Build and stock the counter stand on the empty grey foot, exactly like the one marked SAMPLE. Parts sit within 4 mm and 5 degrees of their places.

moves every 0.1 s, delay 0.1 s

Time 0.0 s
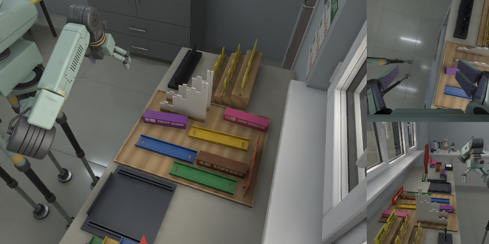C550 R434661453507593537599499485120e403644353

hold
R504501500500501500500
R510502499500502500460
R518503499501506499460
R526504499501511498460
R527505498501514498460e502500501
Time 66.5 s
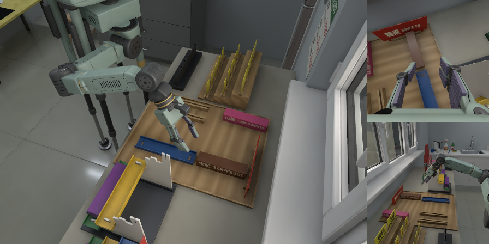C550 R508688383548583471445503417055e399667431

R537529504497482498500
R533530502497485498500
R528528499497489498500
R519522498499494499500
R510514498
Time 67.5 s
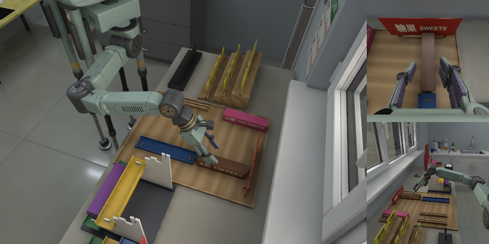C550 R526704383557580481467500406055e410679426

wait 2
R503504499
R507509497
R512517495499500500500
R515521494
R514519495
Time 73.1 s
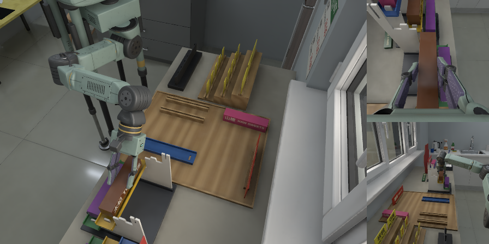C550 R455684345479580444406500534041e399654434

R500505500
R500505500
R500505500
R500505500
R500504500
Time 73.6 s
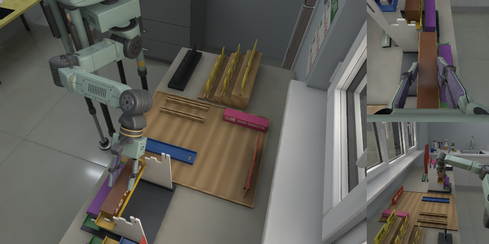C550 R455687345479580444406500535041e399655434

hold
hold
R500501500
hold
R500501500500500500513
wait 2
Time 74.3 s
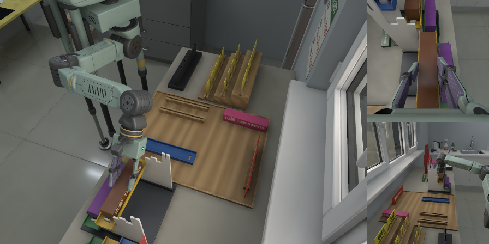C550 R455687345479580444406500535045e399655434

R500499500
hold
hold
hold
R501495503
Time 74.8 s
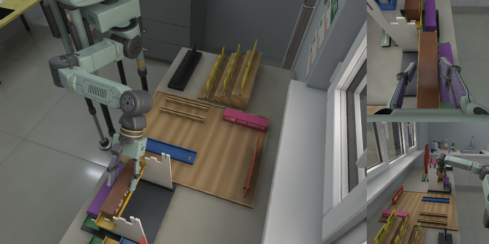C550 R455687345479580444406500535054e399655434

R503488508500499500500
R505480514500497500500
R505476519501495500512
R504478522502491501500
R503482524503486501500
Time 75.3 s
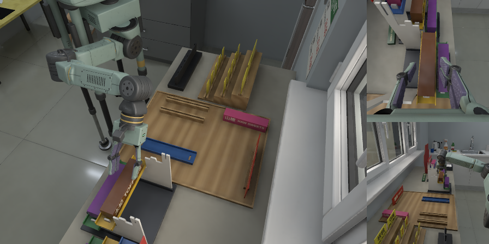C550 R458677353483581444404499527060e396650437

R501487524504484501500e482501510
R501492524504483502500
R502498522504482502500
R504502521504482502500
R506505519504483501500
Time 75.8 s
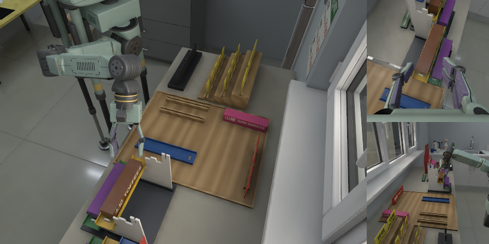C550 R459674366499584446400495494066e386652443

R507508519505483501500
R508510518505482502500
R508511517504482502500
R508511517504482501500
R508510517504482501500
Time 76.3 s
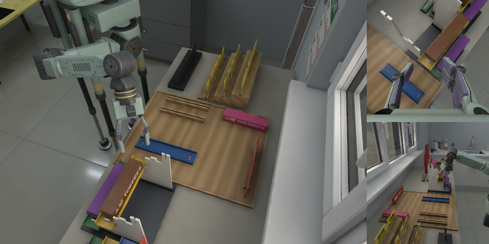C550 R463679376513588455408493461066e381658444

R507510516504482502500
R507510516504483502500
R508512517504482502500
R509514517504482502500
R510516518504482501500
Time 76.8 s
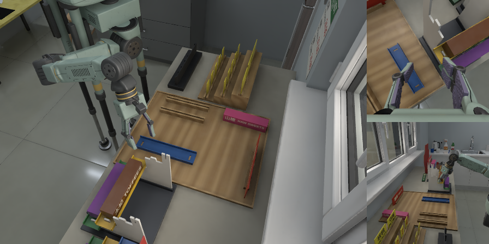C550 R467685385523592467427494432066e379664444

R511519519504482501500
R511521519504483502500
R513523520504483502500
R514525520504483502500
R513524519504484501500
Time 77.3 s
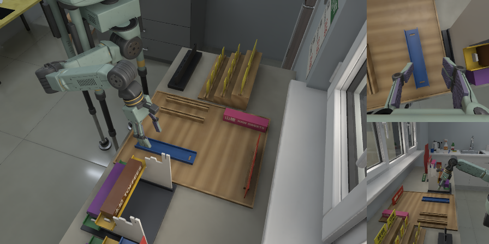C550 R474697396529594482454498411066e380673442

R510520515503487501500
R507516510502491501500
R506513505
R504510501
R502507499500500500500
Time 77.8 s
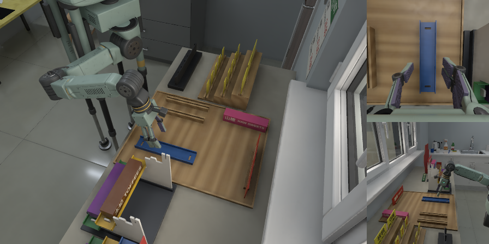C550 R478705401529595490466500406066e381678441

R501504499
hold
hold
R500500500
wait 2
R501505499
R503511499
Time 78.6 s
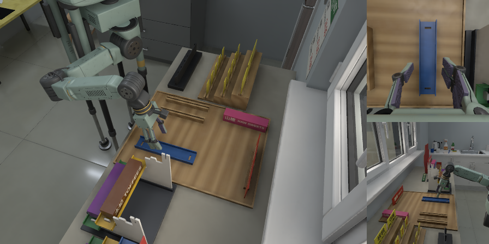C550 R478707400529595489466500406066e381679440

R506519498
R508525497
R508523497e506516496
R505517498e505513497
R503510499e502507499
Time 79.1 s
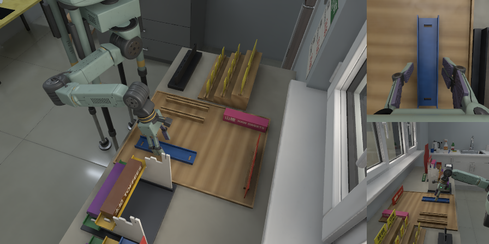C550 R481717399529595490467500406067e383685439

R501505500500500500482e500501500
hold
R500501500
hold
hold
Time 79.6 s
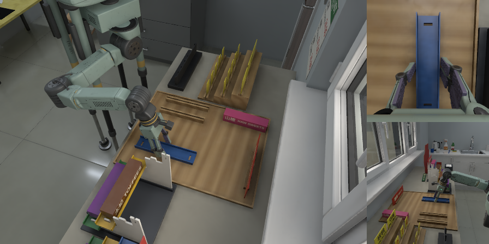C550 R482720399529595490467500406054e383685439

hold
R500494500500500500493
R499485500500501500500
R495471500500505500500
R491460500500509500500
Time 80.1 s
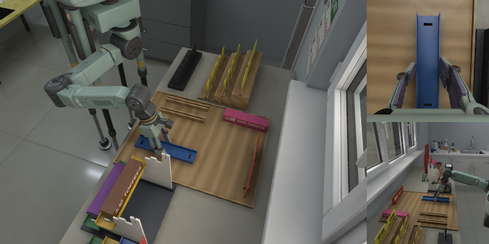C550 R482715399529595489465500406053e383682439

R487452500500512500504
R484449499500515500500
R482449498500517500500
R482451497501518500500
R482454495501518500500
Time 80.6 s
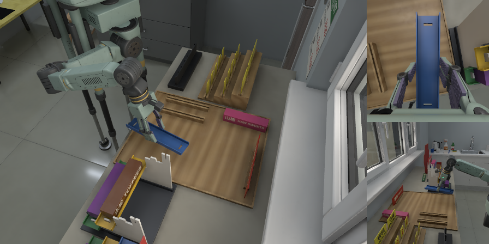C550 R473689399525595482441500419053e381664443

R483458493500518500500
R484463490500519500500
R486469488500518500500
R487474484500519501500
R488479481499519501500
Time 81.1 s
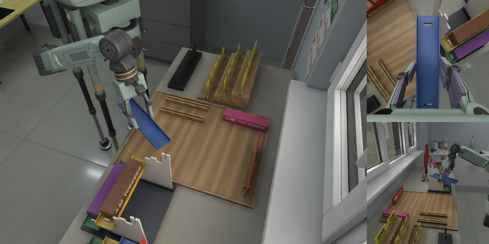C550 R465668393518595475417501444053e383650446

R489483477499518500500
R490487473500518500500
R492491468500519500500
R494492464499519501500
R498492463499518501500
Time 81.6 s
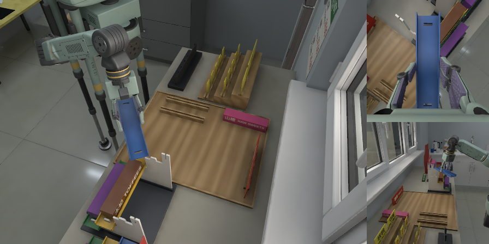C550 R459660378507595471403501477053e392641444

R501493464499518500500
R503493464499519500500
R505495465499519501500
R507498464499518501500
R509503464499517500500
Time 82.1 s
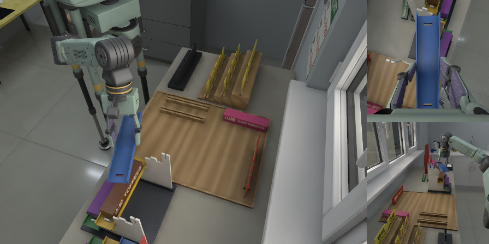C550 R461657359496596471401500512053e412637437

R511512466498515500500
R513520469498512501500
R513526475499507501500
R511528481500503500500
R508521488
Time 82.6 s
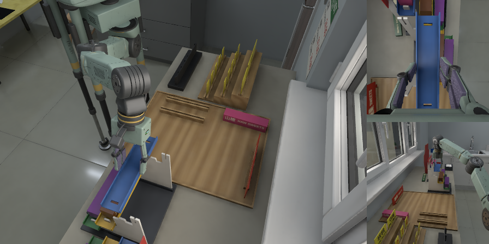C550 R467666343489595472406499534053e430643431

R505513494
R503506497
R501503498
hold
R500501500
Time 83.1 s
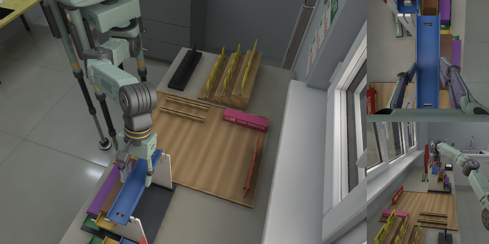C550 R468671340490595472406500534053e431645430

hold
hold
hold
R501501500
R501502499499500499500
R501504498
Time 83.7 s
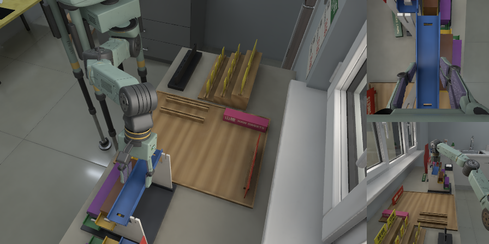C550 R469672340490595471406500534053e430645430

R500504498
R501504499
R501503499
R500503499
R500504499
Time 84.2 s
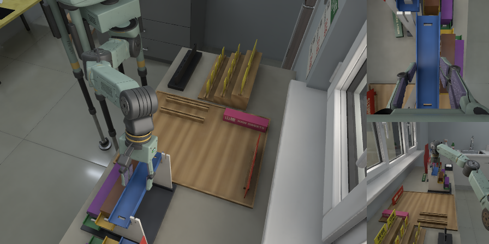C550 R469674339490595471406501534053e430646429

R500504499
R500504500
R500504501
R500504501
R500504500
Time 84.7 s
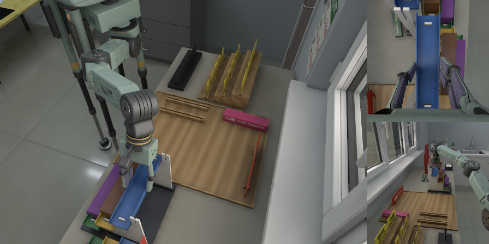C550 R469676339490595471406501534053e428647429

R500504500
R500504500
R500502500500500500500
hold
hold
R500501500500500500511
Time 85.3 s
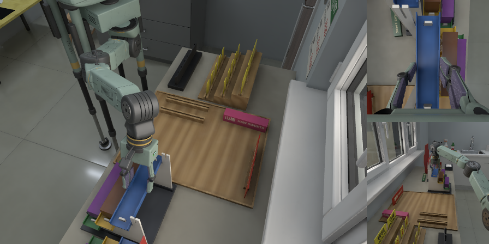C550 R469677339490595470406501534053e428648429

hold
hold
hold
hold
R500493502
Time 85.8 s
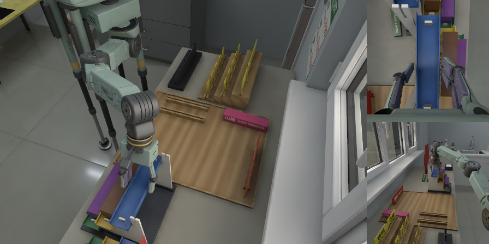C550 R469678339490595470406501534065e428648429

R502486505500500500490
R508477511499496500500
R515472517498492499500
R523472525497488499500
R532476532497484499500e485491507
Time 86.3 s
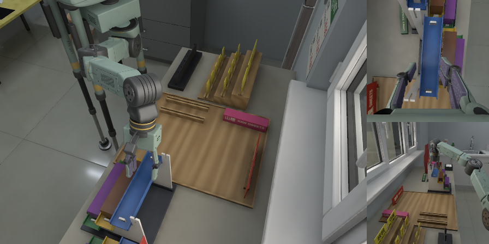C550 R475666347494594467403502523055e425641432

R535484535497482498500
R536492535497482498500
R536500538497482498500
R535507540497482498500
R533514540497482498500
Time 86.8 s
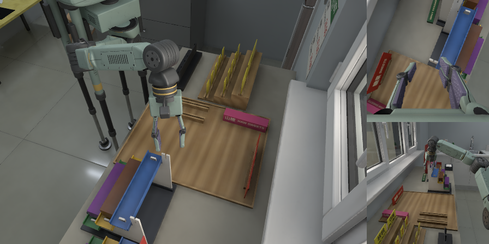C550 R495662368509591461401506489055e417640434

R531519540497482498500
R530521540497482499500
R530522541497481499500
R529521539498481498500
R529519537498482498500
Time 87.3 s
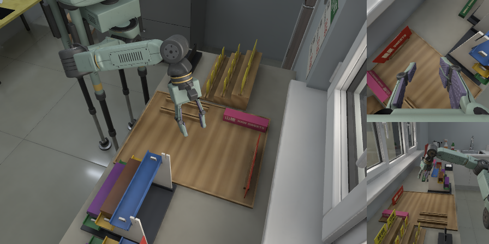C550 R511673390525588460411506456055e411646433

R530519538497482498500e503515493
R531518539497481498500e506516492
R532519539497482498500
R533520538497483498500
R534521538497483499500
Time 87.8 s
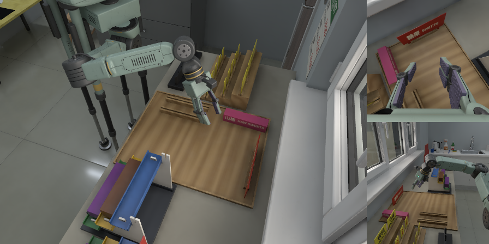C550 R528683411541585466431504428055e415653429

R534522537498484499500
R534523536498485499500
R534523535497486498500
R533523534497487498500
R530522531498488499500
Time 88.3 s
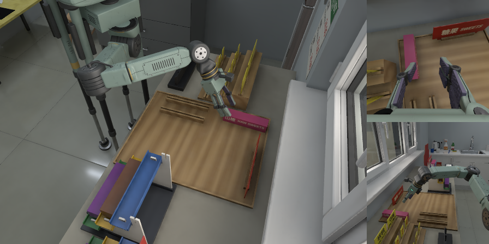C550 R546696431551582474453501412055e428658425

R525519525499490499500
R518514516499494499500
R511510507499497499500
R507508500
R504506498
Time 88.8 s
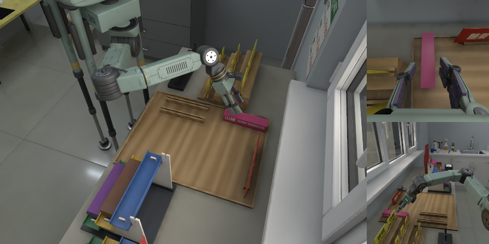C550 R555703438554581478463500407055e436662424

R502504499
hold
R500500500
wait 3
R503504499
R507509497
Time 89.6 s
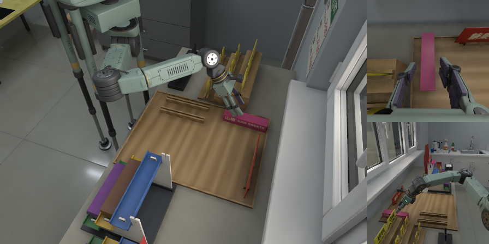C550 R556705438554581478463500407055e437663424

R511516495501500500500
R514521493
R514520494
R510515496
R505508498
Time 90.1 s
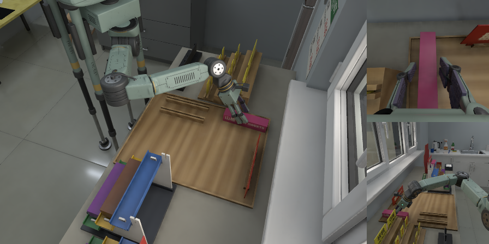C550 R563714435554581479463501407055e443668423

R502503499500500500485
R501501499
hold
hold
R500500500
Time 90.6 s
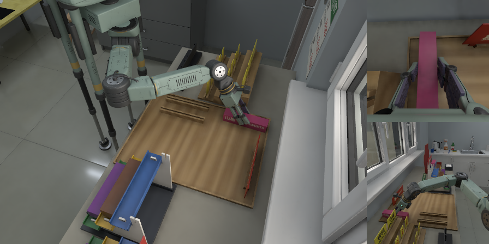C550 R564715435554581479463501407042e443668423

hold
hold
R500494500500500500497
R499489500
R496486497500501500500
R490485493500503500500
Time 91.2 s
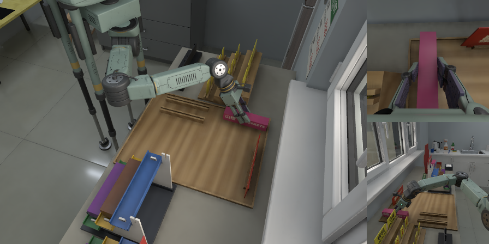C550 R563712434554581478462500407041e443666423

R481479486500506500500
R473473481500509500500
R467470476500511500500
R464468474500512500500
R464468474500512500500
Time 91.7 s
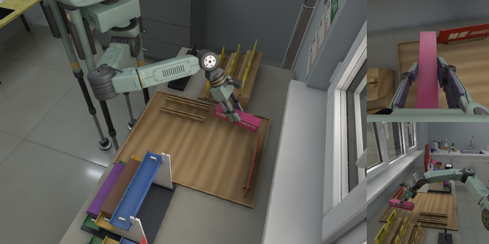C550 R548697423550581470447501415041e429659425

R463467473500513500500
R464467472500513500500
R464466471500514500500
R466467471500514500500
R466467471500514501500
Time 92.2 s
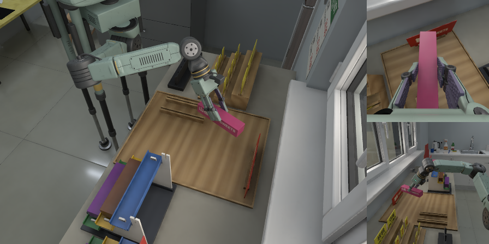C550 R528679408541581458427501431041e415650430

R467468471500515501500e488489508
R467468470499515500500e492501502
R465470468499516500500e493500502
R465473468500516500500
R463474468500516500500
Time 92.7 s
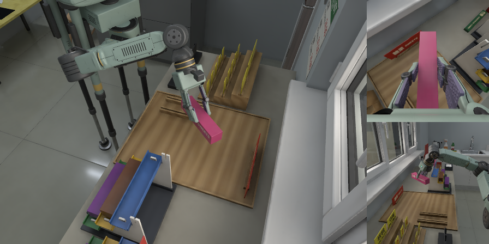C550 R509663391527582449411501455041e410646433

R461478468499515500500
R458482467499515501500
R458486468500514501500
R458490469500514500500
R457494468499514500500
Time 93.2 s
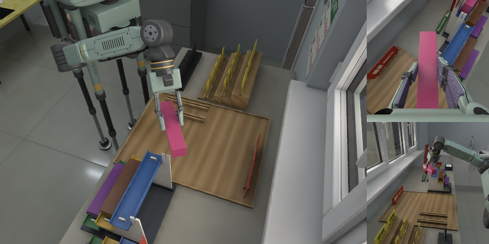C550 R487654373511582444402501481041e404642438

R457498465499515500500
R460502464499516500500
R468507463499517500500
R479511463500517500500
R491515463500518500500
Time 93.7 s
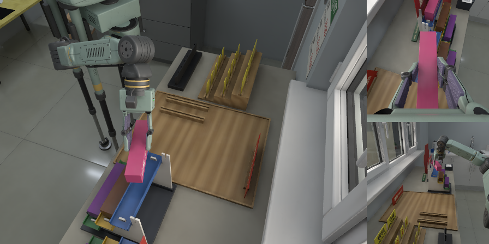C550 R468656353494582443401501511041e405642437

R499519465499518501500
R505518473499514501500
R507515482499510500500
R506513490
R504511497499501500500
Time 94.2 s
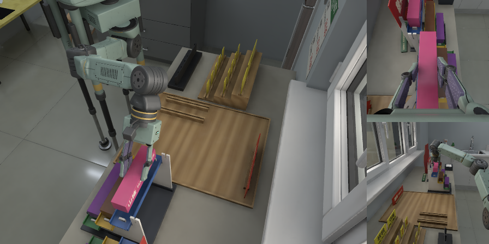C550 R469665340481582446406500534041e418645432

R502507500
R501504500
hold
hold
hold
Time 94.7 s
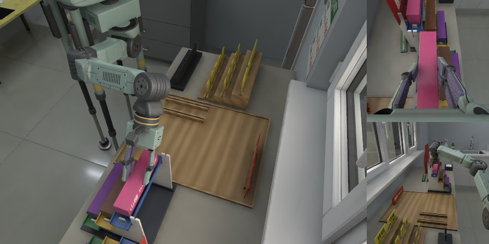C550 R469667340481581445406500534041e418646431

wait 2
R500501501
R500503501500501500500
R500505500
R500506500
R500505500
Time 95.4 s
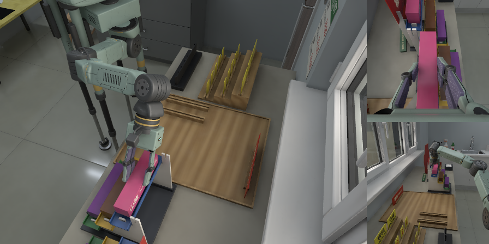C550 R469670340480581445406500535041e417647431

R500505501
R500505501
R500505500
R500504500
hold
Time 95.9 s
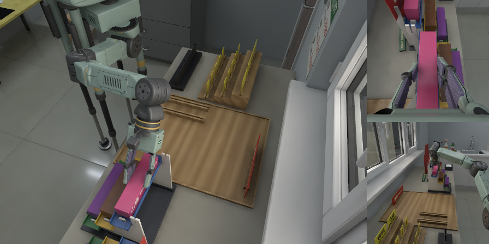C550 R469672340480581445406501535041e416648431

R500501500
hold
hold
R500501500500500500513
R500500500
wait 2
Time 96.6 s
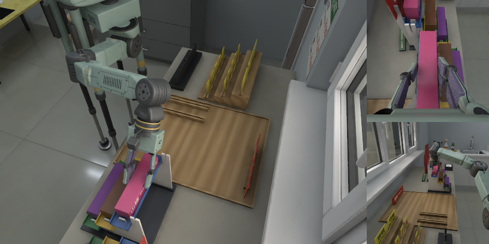C550 R469672340480581445406500535052e416648431

hold
hold
hold
R501494504
R503487509
R507480515e502493503
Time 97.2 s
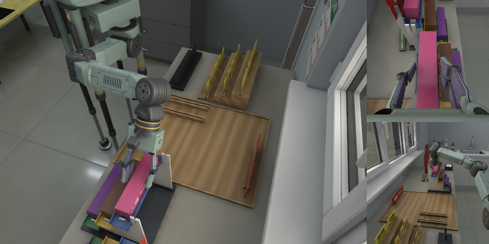C550 R470670341480581445406501535055e416646431

R512477520500500500474
R521480525
R531484530499500501500
R539493531
R544501530499500501500
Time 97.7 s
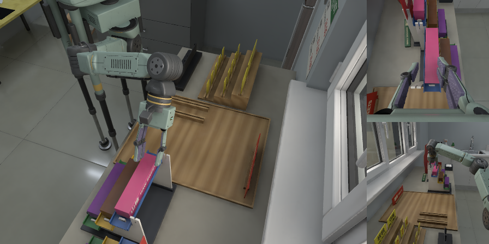C550 R481660355480580444406500534035e422641433

R546508527499500501500
R548513525499500500500
R548517522499499500500
R547519519499499501500
R547520518498500501500
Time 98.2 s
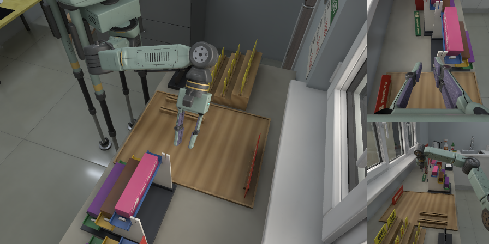C550 R507666369479579442406500534028e438641431

R548522518497500501500
R548523517
R549523517498499500500
R548522516
R548522517
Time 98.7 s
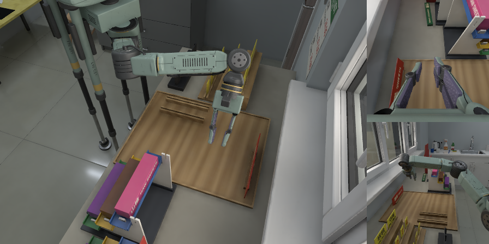C550 R533679379478576439406500534028e461647433

R548522517499500500500
R548522517
R547522516
R542520514
R532516510499499500500
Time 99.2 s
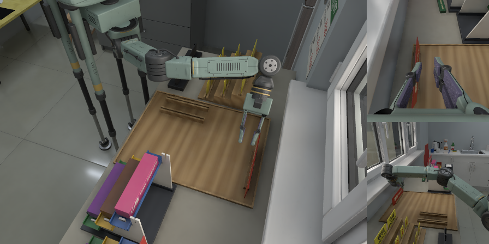C550 R559691388477576438406500534028e487656442

R521512506
R509509500
R501508495
R499505495
R499503497
